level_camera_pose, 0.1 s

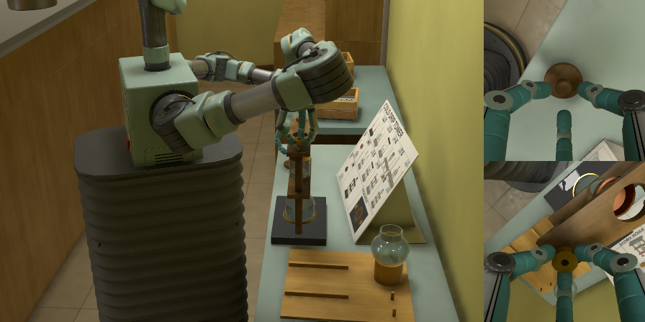R 123 626 1471, 0 100 1, 96 0 27, 24, tips 0 -20 146, 17 11 147, -17 10 146. L 140 870 1947, 0 100 0, 52 0 86, 34, tips 0 25 146, 21 -13 146, -22 -13 147. Base. Camera 933, -2 42 91, 100 4 0
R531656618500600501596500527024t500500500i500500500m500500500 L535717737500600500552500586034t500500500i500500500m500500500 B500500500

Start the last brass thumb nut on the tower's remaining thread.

R531657618500600501596500527009t500508497i487492494m511496496
